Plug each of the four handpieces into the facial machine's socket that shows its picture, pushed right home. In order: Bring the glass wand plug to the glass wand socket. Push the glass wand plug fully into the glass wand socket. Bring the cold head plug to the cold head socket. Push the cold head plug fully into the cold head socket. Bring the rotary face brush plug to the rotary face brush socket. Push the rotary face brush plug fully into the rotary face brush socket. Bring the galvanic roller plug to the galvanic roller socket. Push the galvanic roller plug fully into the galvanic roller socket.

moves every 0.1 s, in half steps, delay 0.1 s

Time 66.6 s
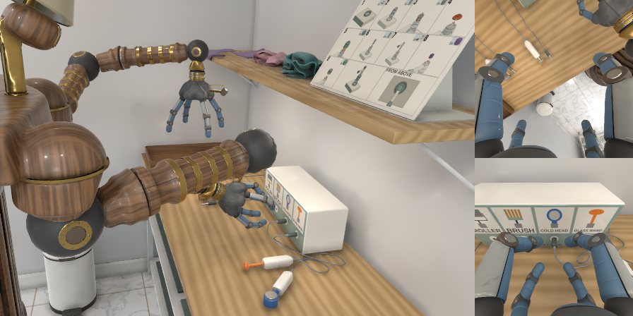C520 R532664572586545524488563423066t500457679i543500679m500543679r457500679e513577476 L465603624500600500548500413196t500610679i610500679m500390679r390500679e362551615

B503514500
R498498501499500498500 B505523500
R497500503 B507532500
B509539500
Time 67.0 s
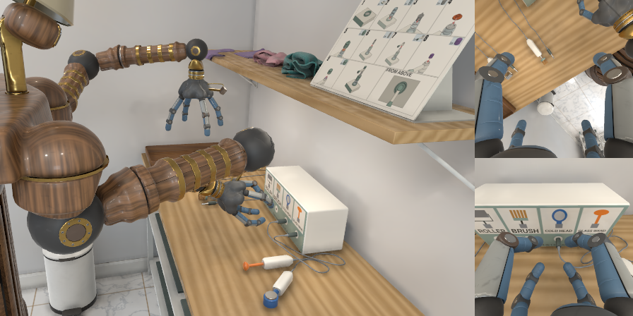C520 R530664576586545524489563423066t500457679i543500679m500543679r457500679e511577482 L463603629500600500548500413196t500610679i610500679m500390679r390500679e360551621

B510545500
B511548500
B511551500
B511551500
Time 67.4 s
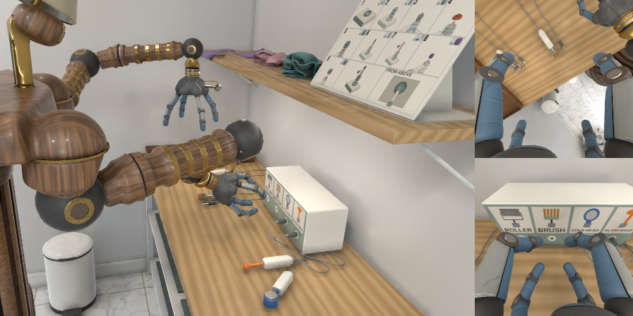C520 R524664596586545524489563423066t500457679i543500679m500543679r457500679e505577501 L457603649500600500549500413196t500610679i610500679m500390679r390500679e355551640

B511550500
B510546500
B509542500
B508535500
